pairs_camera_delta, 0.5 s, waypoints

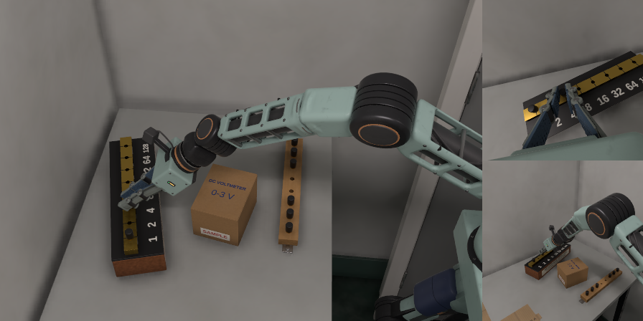R -243 82 1284, -71 46 54, 5 -72 69, 16. Base. Camera 1907, 0 -69 -72

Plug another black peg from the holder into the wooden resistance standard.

position x=+0 y=+7 z=+8 grip=-16 | base forward=+0 left=+0 turn_left=+0.0
